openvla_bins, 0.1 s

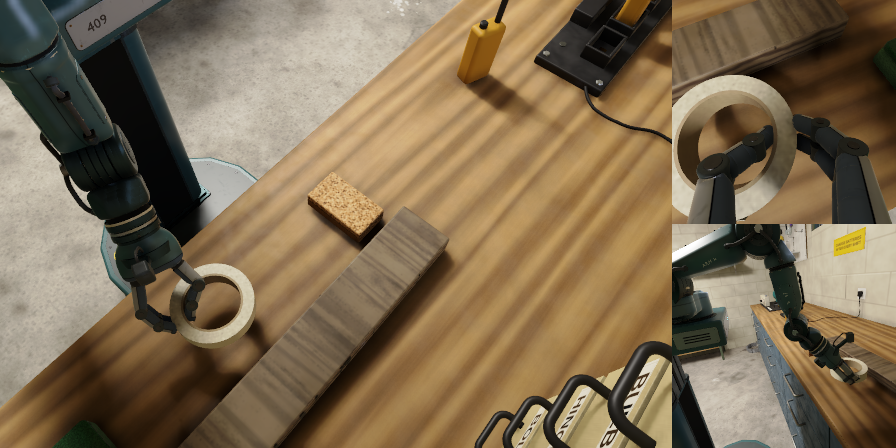R -207 124 667, 30 88 36, -89 39 -23, 10, tips 0 -12 120, 10 12 122, -10 13 122. Camera 1595, 2 -47 -88

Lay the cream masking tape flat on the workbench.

125 139 133 128 131 135 0 128 128 128 128 128 128 128 128 128
